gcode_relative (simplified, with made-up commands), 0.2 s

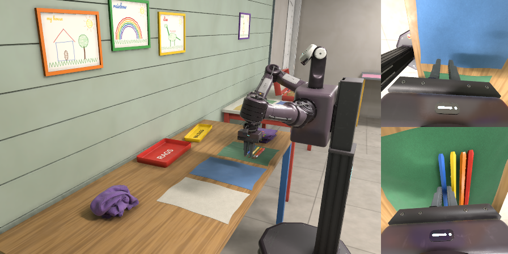R 371 -9 796, 0 -1 -100, -100 -1 0, 12. L 303 224 869, 0 0 -100, 100 1 0, 19. Base. Camera -196 1641 1486, 49 -82 -31, -86 -51 0

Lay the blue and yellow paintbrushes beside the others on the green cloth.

T1 G91 G1 X-1.5 Y-0.1 Z0.1 A0.0 B0.0 C0.0 S8.5
